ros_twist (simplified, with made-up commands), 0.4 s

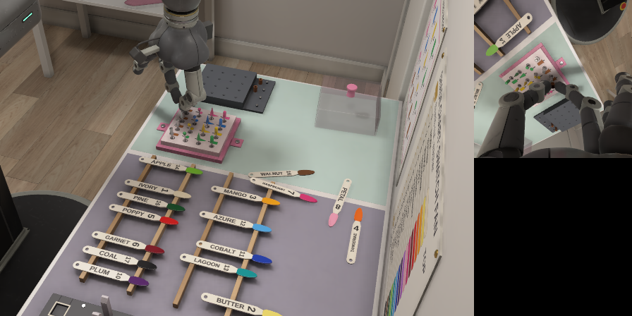R 476 86 81, -6 5 -100, -78 62 8, 5, tips 0 -15 176, 30 116 164, 0 13 178, -30 116 164. Base. Camera 799 -741 739, -18 71 -68, 96 26 3

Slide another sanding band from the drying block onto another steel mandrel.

twist: {linear: {x: 0.003, y: 0.001, z: -0.026}, angular: {x: 0.00, y: 0.00, z: 0.00}}
gripper: {position: 0.000}
thumb: {thumb_x: 0.000, thumb_y: 0.000, thumb_z: 0.000}
index: {index_x: 0.000, index_y: 0.000, index_z: 0.000}
middle: {middle_x: 0.000, middle_y: 0.000, middle_z: 0.000}
ring: {ring_x: 0.000, ring_y: 0.000, ring_z: 0.000}
cmd_vel: {linear: {x: 0.000, y: 0.000}, angular: {z: 0.000}}
